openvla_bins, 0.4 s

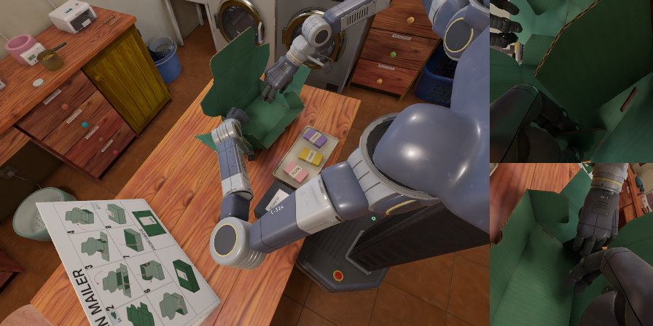R 111 -247 844, -9 31 95, -78 57 -26, 45, tips 15 17 124, 24 77 125, 6 79 125, -10 40 66, -22 39 60. L -47 -134 879, -39 5 92, -65 70 -31, 0, tips 12 -37 124, 22 -50 125, 4 -49 124, -10 -43 56, -22 -42 51. Base. Camera 1550, -10 -49 -87

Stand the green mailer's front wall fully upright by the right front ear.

154 118 126 139 110 115 97 128 131 128 128 124 128 128 125 128 128 128 129 128 128 129 128 128 128 128 128 128 1 128 128 128 128 128 128 128 128 128 128 128 128 128 128 128 128 128 128
